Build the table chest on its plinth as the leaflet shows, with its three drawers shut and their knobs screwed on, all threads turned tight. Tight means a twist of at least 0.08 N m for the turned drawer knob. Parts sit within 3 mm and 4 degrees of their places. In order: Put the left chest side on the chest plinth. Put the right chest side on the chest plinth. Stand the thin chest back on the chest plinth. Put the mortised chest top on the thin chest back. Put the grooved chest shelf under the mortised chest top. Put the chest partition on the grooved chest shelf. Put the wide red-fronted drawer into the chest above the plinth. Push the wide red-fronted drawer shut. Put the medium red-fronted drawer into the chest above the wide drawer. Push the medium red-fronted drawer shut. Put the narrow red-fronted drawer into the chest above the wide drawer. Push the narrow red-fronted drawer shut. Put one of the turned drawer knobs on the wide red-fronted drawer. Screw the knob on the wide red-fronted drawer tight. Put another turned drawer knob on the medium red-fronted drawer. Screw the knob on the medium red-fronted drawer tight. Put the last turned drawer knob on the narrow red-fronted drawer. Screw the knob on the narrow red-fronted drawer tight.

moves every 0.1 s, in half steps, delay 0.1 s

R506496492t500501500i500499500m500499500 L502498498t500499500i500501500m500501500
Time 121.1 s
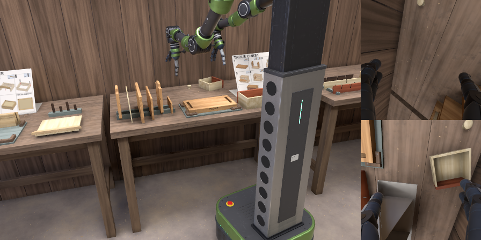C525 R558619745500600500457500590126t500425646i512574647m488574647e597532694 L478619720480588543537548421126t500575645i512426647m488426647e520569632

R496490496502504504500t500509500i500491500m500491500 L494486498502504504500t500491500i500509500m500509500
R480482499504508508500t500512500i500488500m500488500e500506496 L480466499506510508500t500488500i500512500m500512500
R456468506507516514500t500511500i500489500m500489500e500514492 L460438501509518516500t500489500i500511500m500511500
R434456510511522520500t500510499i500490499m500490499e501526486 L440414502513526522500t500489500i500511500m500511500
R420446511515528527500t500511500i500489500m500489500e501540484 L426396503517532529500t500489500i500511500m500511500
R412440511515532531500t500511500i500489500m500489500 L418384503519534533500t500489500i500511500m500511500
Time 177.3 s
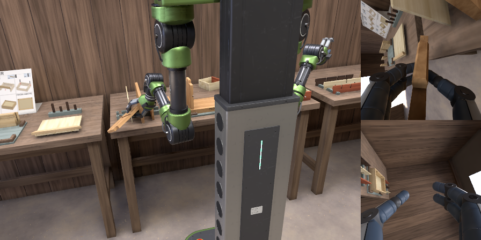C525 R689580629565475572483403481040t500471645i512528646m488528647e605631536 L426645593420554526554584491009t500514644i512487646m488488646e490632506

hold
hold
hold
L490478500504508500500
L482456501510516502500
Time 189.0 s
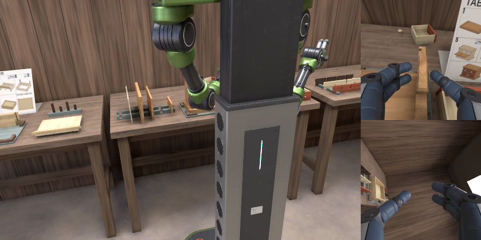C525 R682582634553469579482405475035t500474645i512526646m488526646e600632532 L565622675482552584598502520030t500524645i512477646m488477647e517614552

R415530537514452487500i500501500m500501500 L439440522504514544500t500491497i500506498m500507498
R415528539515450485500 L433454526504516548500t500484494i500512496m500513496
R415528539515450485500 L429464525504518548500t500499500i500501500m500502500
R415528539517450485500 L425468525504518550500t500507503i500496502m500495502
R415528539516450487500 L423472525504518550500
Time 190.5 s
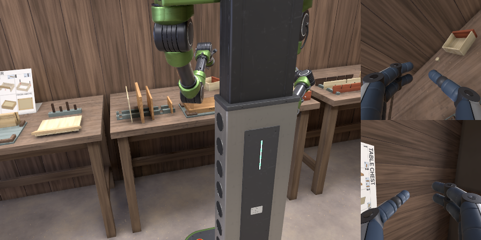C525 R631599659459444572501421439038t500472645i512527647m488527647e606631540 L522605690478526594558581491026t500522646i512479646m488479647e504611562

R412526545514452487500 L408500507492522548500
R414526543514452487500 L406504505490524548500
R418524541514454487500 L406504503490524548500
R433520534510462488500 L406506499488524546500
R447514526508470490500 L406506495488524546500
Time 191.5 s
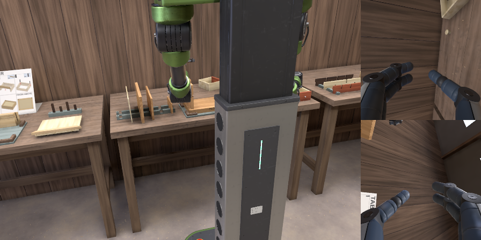C525 R609606670428444540519428433038t500472645i512527647m488527647e613626558 L487608691493530595495595470026t500522646i512479646m488479647e490611564

L405508477481526541500
L405510473479528541500
L407508469479528539500
L407508465477528539500
L407508461477528537500
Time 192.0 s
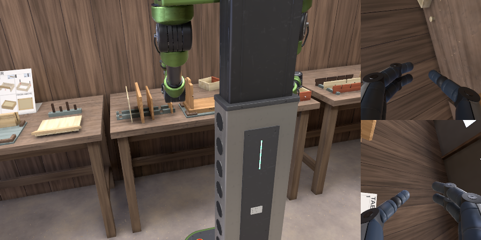C525 R609606670428444540519428434038t500472645i512527647m488527647e613626559 L470610686501541591464585462026t500522646i512479646m488479647e483610565

L405508459475528537500
L406510455475528537500
L406510453473528537500
L408510451473526537500
L408510449471526535500
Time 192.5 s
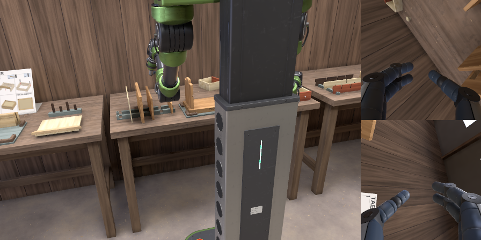C525 R609606670428444540519428434038t500472645i512527647m488527647e613626558 L452612678506557582438566459026t500522646i512479646m488479647e476609565

L410512447471526535500
L408514443471528533500
L410518441469528533500
L412520441469526533500
L414524439467526533500
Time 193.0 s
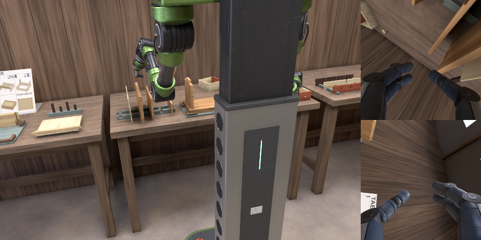C525 R609606670428444540519428434038t500472645i512527647m488527647e613626558 L435616668505573569418542462026t500522646i512479646m488479647e470608564

L416530439467526531500
L418536437465526531500
L422540439465526529500
L428540441467524527500
L440534452471520523500
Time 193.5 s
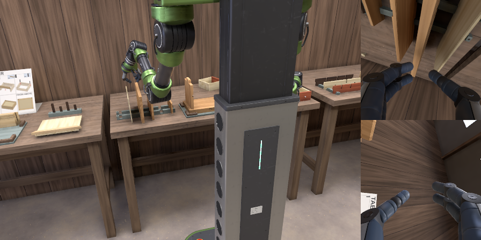C525 R609606670428444540519428434038t500472645i512527647m488527647e613626558 L419622657499586550406516471026t500522646i512479646m488479647e466609561

L453526460477514519500
L473516475
hold
L494504494498502504500
L498500496
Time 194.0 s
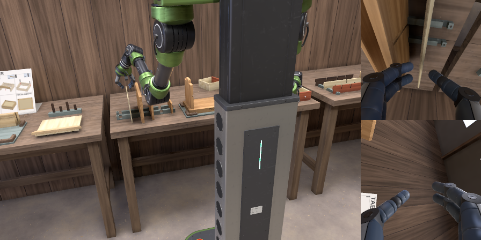C525 R609606670428444540519428434038t500472645i512527647m488527647e613626558 L412627651494591540403504477026t500522646i512479646m488479647e465609560

hold
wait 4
L502500498
hold
hold
L500514498t500497499i500502500m500502500
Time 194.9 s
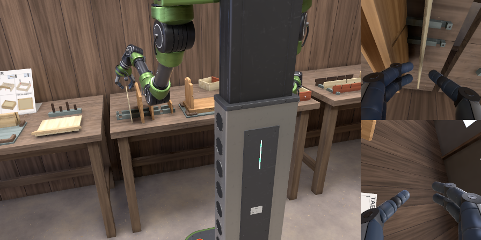C525 R609606670428444540519428434038t500472645i512527647m488527647e613626558 L412627650493591540403503478026t500522646i512479646m488479647e465610560

L500530498t500487495i500509497m500510497
L500548498t500496499i500502500m500502500
L500558498t500487495i500511497m500511497
L500556498t500504503i500499502m500498502
L500548498t500496499i500504499m500504499
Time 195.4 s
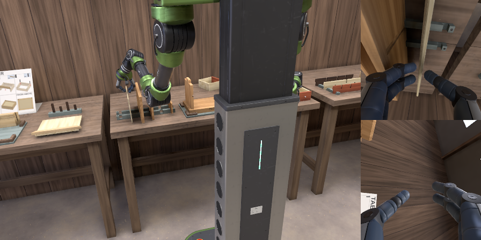C525 R609606670428444540519428434038t500472645i512527647m488527647e613626558 L412635651494592540403503478007t500511642i512487645m488487645e466612558

L500532498t500504504i500499502m500499502
L500518498t500499502i500503501m500503501
Lt500499502
Lt500496500i500504500m500505500
Lt500495500i500505500m500505500
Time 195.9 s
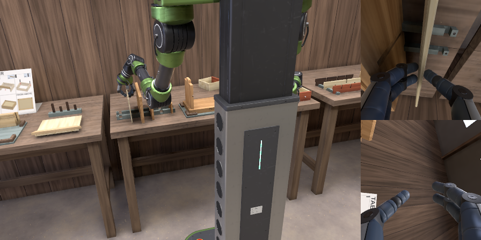C525 R609606670428444540519428434038t500472645i512527647m488527647e613626558 L412640651494591540403503478006t500512646i512489647m488489647e467612557

Lt500495500i500505500m500505500
Lt500500499i500502500m500501500
Lt500488494i500509496m500510496
Lt500477486i500518490m500519490
Lt500469480i500523486m500524486
L500494498t500471481i500523487
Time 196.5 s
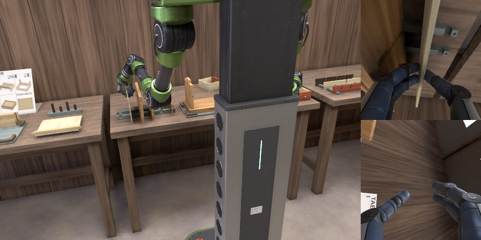C525 R609606670428444540519428434038t500472645i512527647m488527647e613626559 L412640651494591540403503478000t500509645i512492646m488492646e467613557

L500474498t500472482
L500448498
L500416500500502500500
L500388500500504502500
L500368508502512508500
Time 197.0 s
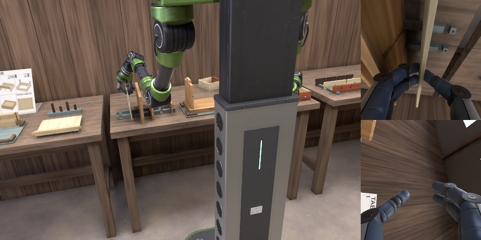C525 R609606670428444540519428434038t500472645i512527647m488527647e613626558 L412632651494591540403503478000t500508644i512492646m488492646e466610559

L501358516503522514500
L509356528503532518500
L521360537505540520500
L538372545505546518500
L556388552505550516500
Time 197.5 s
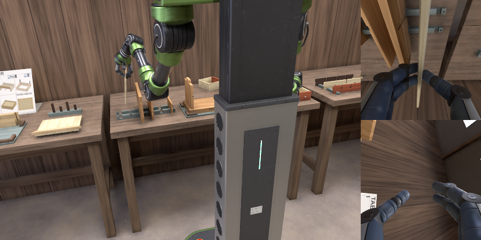C525 R609606670428444540519428434038t500472645i512527647m488527647e613626558 L413606655492590543400494495000t500508644i512492646m488492646e464604566

L572408557504552512500
L584426559502552508500
L594446559500554502500
L600460558496554500500
L606474554494554498500
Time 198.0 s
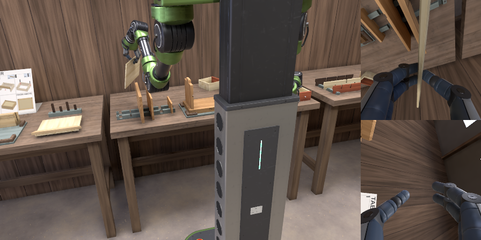C525 R609606670428444540519428434038t500472645i512527647m488527647e613626558 L428591667502589545405488528000t500508644i512492646m488492646e466597574

L608482552492552496500t500473484m500524487
L612490548490552494500
L615496542488552494500
L621500538488552492500
L625502532488550492500
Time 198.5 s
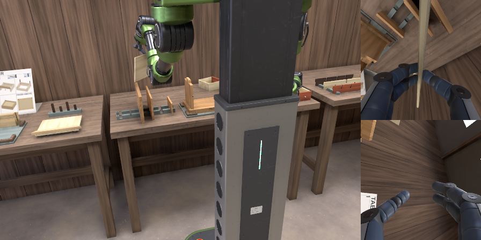C525 R609606670428444540519428434038t500472645i512527647m488527647e613626558 L449589677519592535420493560000t500508644i512492646m488492646e471591580

L633498529490550490500
L639494523490550490500
L645488519492548490500
L648484515492546490500
L648480511494542490500
